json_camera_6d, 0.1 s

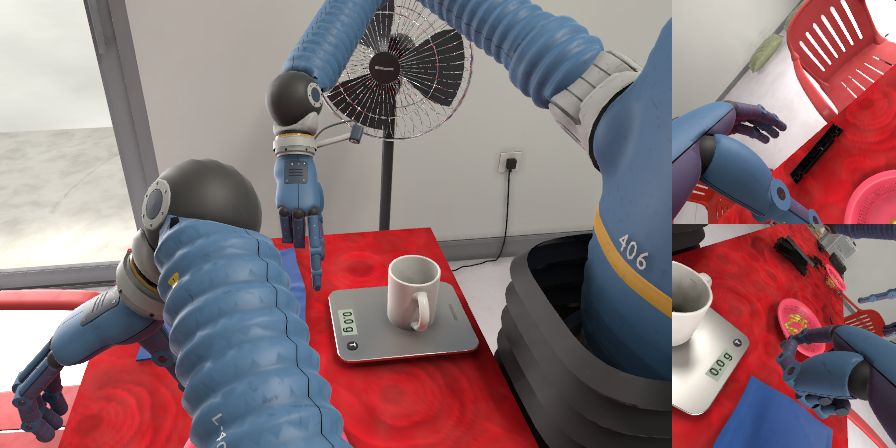R -44 44 869, 1 85 53, 3 53 -85, 0, tips 35 90 107, 29 118 142, 6 30 68, -9 29 62. L -198 173 534, 1 85 53, 99 -7 10, 116, tips 15 27 139, 23 -111 142, 6 -111 142, -10 -112 137. Camera 627, -1 -85 -53
{"right": {"position": [-0.044, 0.044, 0.869], "rotation": [1.000, -0.020, 0.022, 0.029, 0.531, -0.847], "gripper": 0.000, "thumb": [0.035, 0.090, 0.107], "index": [0.029, 0.118, 0.142], "middle": [0.006, 0.030, 0.068], "ring": [-0.009, 0.029, 0.062]}, "left": {"position": [-0.198, 0.173, 0.534], "rotation": [-0.118, -0.524, 0.844, 0.993, -0.071, 0.095], "gripper": 0.116, "thumb": [0.015, 0.027, 0.139], "index": [0.023, -0.111, 0.142], "middle": [0.006, -0.111, 0.142], "ring": [-0.010, -0.112, 0.137]}}

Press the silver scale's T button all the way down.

{"done": true}
